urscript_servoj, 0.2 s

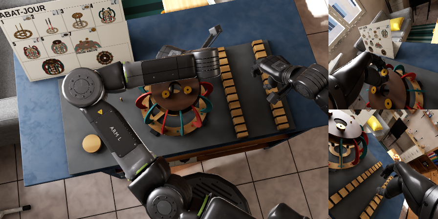R joints 92 5 -91 77 84 -53 13, 491 155 211, 0 0 -100, 47 88 0, 36, tips 15 22 124, 23 72 125, 6 72 125, -10 40 66, -21 39 60. L joints 115 71 -109 122 68 -115 137, 376 423 254, 10 2 -99, 4 -100 -2, 17, tips 16 -31 124, 24 -63 125, 6 -63 126, -11 -43 56, -22 -42 51. Torso joints 323. Base. Camera 21 234 1165, 22 14 -96, 51 -86 -1
servoj([1.6068, 0.0789, -1.5800, 1.3413, 1.4586, -0.9323, 0.2204]) # right
rq_move(160) # right
set_thumb([0.015, 0.022, 0.124]) # right
set_index([0.023, 0.072, 0.125]) # right
set_middle([0.006, 0.072, 0.125]) # right
set_ring([-0.010, 0.040, 0.066]) # right
set_little([-0.021, 0.039, 0.060]) # right
servoj([2.0036, 1.2436, -1.8972, 2.1271, 1.1952, -2.0083, 2.3945]) # left
rq_move(210) # left
set_thumb([0.016, -0.031, 0.124]) # left
set_index([0.024, -0.063, 0.125]) # left
set_middle([0.006, -0.063, 0.126]) # left
set_ring([-0.011, -0.043, 0.056]) # left
set_little([-0.022, -0.042, 0.051]) # left
set_torso([0.323])
set_base([0.000, 0.000, 0.0000])

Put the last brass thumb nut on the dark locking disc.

set_thumb([0.015, 0.022, 0.125]) # right
set_index([0.023, 0.073, 0.126]) # right
set_middle([0.006, 0.073, 0.125]) # right
set_ring([-0.010, 0.041, 0.066]) # right
servoj([2.1886, 1.1228, -2.1514, 2.0603, 1.4114, -2.0099, 2.7066]) # left
rq_move(249) # left
set_thumb([0.017, -0.041, 0.122]) # left
set_index([0.023, -0.058, 0.124]) # left
set_middle([0.006, -0.057, 0.123]) # left
set_ring([-0.010, -0.043, 0.056]) # left
set_little([-0.021, -0.041, 0.052]) # left
set_base([0.000, 0.000, -0.0001])
